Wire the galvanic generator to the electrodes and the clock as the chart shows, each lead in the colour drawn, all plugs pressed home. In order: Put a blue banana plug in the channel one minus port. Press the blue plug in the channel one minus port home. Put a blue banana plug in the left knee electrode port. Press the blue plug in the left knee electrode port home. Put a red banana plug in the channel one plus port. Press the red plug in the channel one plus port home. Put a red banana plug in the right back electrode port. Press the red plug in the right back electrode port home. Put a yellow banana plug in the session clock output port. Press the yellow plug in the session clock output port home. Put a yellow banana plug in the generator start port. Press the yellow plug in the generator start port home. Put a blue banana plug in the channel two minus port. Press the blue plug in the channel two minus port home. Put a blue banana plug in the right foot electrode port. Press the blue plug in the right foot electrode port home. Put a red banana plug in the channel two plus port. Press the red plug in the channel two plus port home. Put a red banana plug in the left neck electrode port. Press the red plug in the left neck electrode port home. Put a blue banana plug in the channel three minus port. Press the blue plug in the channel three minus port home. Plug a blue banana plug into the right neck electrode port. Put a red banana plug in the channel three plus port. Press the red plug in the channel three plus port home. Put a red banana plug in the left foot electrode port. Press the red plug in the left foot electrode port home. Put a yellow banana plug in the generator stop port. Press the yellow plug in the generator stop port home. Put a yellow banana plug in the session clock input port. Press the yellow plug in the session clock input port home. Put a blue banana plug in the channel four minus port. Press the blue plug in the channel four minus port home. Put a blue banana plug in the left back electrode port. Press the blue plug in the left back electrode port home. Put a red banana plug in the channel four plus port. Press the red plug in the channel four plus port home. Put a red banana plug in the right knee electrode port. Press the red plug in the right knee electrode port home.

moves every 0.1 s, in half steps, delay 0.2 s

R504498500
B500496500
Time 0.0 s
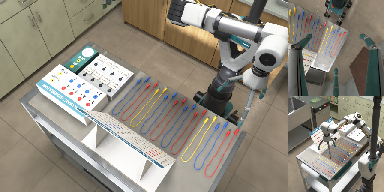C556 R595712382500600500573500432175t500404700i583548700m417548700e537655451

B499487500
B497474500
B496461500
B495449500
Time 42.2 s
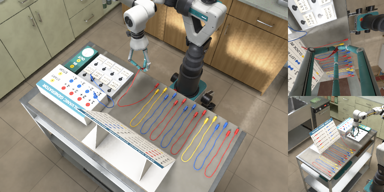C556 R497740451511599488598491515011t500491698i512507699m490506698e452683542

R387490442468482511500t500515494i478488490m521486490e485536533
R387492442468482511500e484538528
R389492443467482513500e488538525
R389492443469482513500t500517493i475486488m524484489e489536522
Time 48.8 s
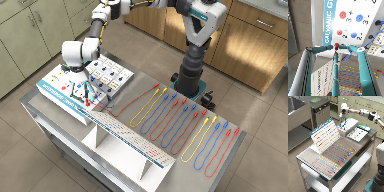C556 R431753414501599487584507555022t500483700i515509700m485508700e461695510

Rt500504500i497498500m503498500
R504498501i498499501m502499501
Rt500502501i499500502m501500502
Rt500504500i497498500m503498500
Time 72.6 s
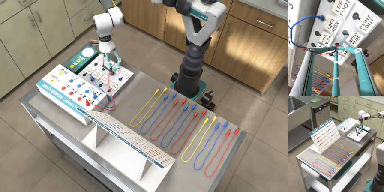C556 R457766470505599488560507580005t500491700i507505700m493504699e446704570

Rt500506498i494496497m505497498
Rt500511497i490494495m509495495
Rt500508498i492495497m506497497
R502498501t500507498m506496497
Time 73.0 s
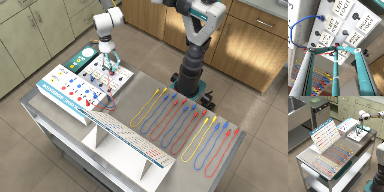C556 R457766470505599488560507580003t500491700i507505700m494503700e446704570

R500500500t500508498i491494497m507495497
R500508500t500509497i490493496m508495496
R500518500
R502528501
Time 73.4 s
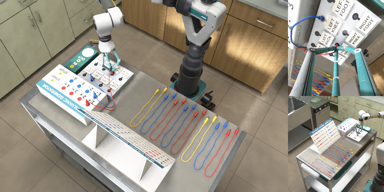C556 R456766471505599488560507580003t500492700i507505700m494504699e446704570

R503534499
R503532499
hold
hold
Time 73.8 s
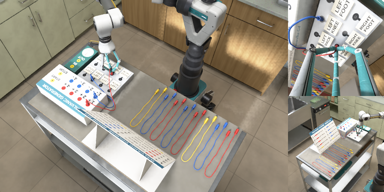C556 R456768471504599488560507580003t500493699i506505698m494504699e446705570

R503516499e500500504
R503506499t500504498i496496499m505497498
R503502499t500496500i503500501m497501500
R504498500t500491500i509503501m492504501
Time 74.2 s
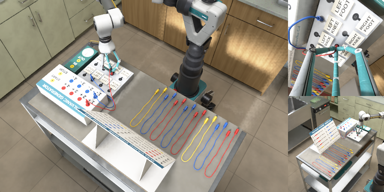C556 R456768471505599488560507580003t500492699i506505698m494504698e446705570

R504496500t500490501i510504502m491504501
R504490500t500494500i510504502
R504468501i503502501
R504444501500502500500
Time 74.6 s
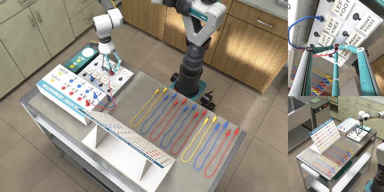C556 R456768471505599488560506580021t500483700i514508699m486508699e446704570

R504414500503506499500i499499500
R508392497505510498500i499499500m501500500e505452483
R525380486508520497500
R547382478510530496500
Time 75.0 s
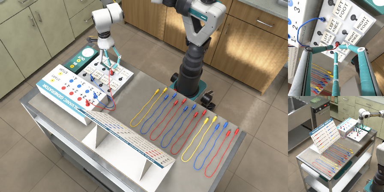C556 R456758471505599489561506579023t500482699i516509700m484509699e446701570

R581410463516536493500
R605442453516538493500e514448415
R621474445517538494500e518454406
R628494443517538496500e523458404
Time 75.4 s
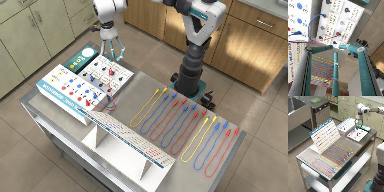C556 R465739467507600494574499567022t500482699i515509700m485509699e448691561

R631504442517538496500e527466401
R631510442515538495500e531472400
R628510443514538497500e537472403
R627516445516538498500e544472401
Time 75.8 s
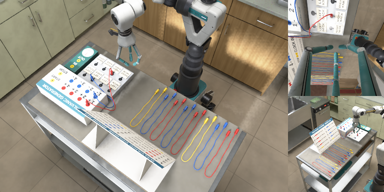C556 R487738457509600503588491547022t500482699i515509700m485509699e452682543

R622534447516538498500
R611556449516540498500
R584586462515538500500
R557610475517538500500e519538436
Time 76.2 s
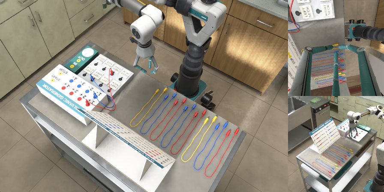C556 R509742448511599510596486525022t500482699i515509700m485509699e459677525

R531626487516538502500e508548454
R514630493514536501500e501556466
R505618498512530503500e497552475
R502598501508522501500
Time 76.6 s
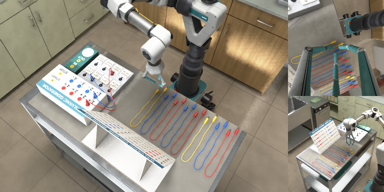C556 R518762444514597518599486500022t500482699i515509700m485509699e464682512

R502562501506512502500
hold
hold
hold
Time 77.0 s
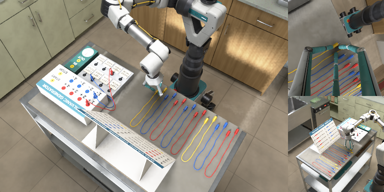C556 R518778444516596521598487487022t500482699i515508700m485509699e464690508

hold
hold
hold
R499512508500502500500
R495524513500504500500
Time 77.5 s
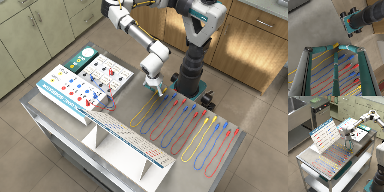C556 R519778444515597521598487487022t500482699i515508700m485509699e464691507

R497528514
R501520509
R506512507
R510508508
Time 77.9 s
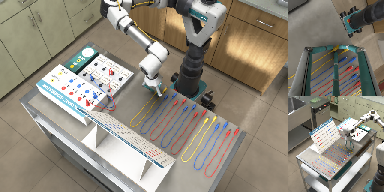C556 R518782446516597521598487486022t500482699i515508700m485509699e463692509

hold
hold
Ri500501500
Rt500502500m502499500
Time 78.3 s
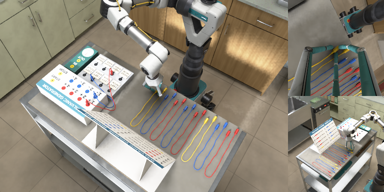C556 R519783447516597521598487486022t500482699i515508699m485509699e462693509

Rt500504500m504498500
Ri501501501m504498500
Rt500504500m504498500
Rt500504500m504497500
Rt500504501m500499500
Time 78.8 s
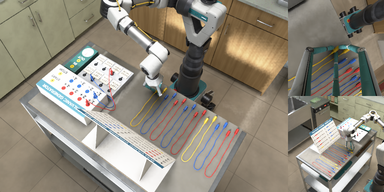C556 R519783447516597521598487486018t500486699i515508699m488507700e462693509

Rt500501499i498499499m504498498
Rt500501499i497499500
Rm505497498
Rm504498499
hold
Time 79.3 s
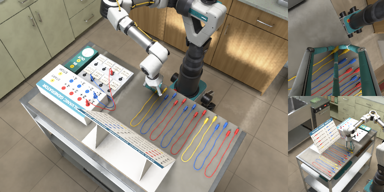C556 R519783447516597521598487486016t500487699i515508699m489506699e462693509

hold
R504482501t500506498i492496498m509495497
R504460501497500501500e500476511
R503430503492498503500t500507497m509495496e497456525
R503408503487496506500t500507498i492496497m510494496
R505386504483494506500t500508497i490495496m511493495
